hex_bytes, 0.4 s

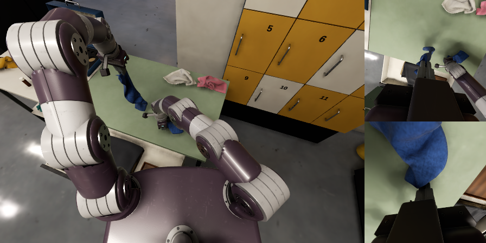R -113 884 466, 0 100 1, 14 1 -99, 4. L -261 509 546, -2 96 27, 96 8 -25, 3. Base. Head 0 60. Camera 1024, 0 87 50, 100 0 0

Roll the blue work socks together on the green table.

80B7F656C800800800FFF8047FD805800800800F86800800800800800
